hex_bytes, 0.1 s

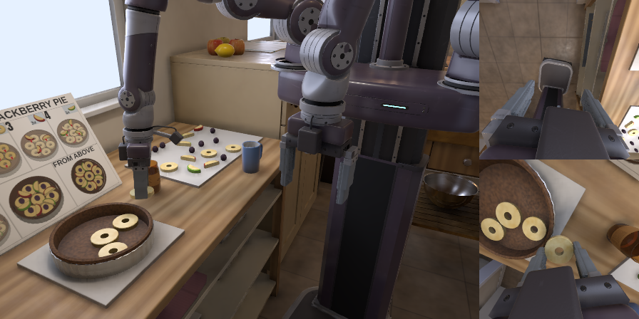R -238 415 731, -3 99 -11, -21 10 97, 55. L 130 289 522, 0 100 0, -81 0 59, 94. Base. Camera 502, 0 42 91, 100 0 0

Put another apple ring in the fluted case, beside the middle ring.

8A47828107F37FC8247698027FB801800800800000800800800
